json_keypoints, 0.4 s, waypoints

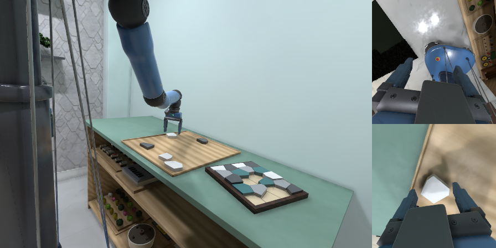R 611 -386 805, 0 0 -100, -29 -96 0, 82. L 321 225 817, 0 0 -100, 0 -100 0, 94. Base. Camera -563 -367 1133, 97 -8 -23, -6 -99 11
{"right": {"points": [610.8, -385.5, 925.0, 625.4, -336.7, 804.9, 595.9, -434.7, 805.2]}, "left": {"points": [321.3, 225.1, 937.2, 321.2, 168.1, 817.1, 321.2, 282.1, 817.2]}, "base": [0.0, 0.0, 0.000]}

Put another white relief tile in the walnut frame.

{"right": {"points": [611.0, -385.5, 913.5, 622.6, -345.2, 793.4, 599.0, -426.2, 793.6]}, "left": {"points": [321.3, 225.1, 937.2, 321.2, 168.0, 817.2, 321.2, 282.0, 817.2]}, "base": [0.2, 0.1, 0.000]}
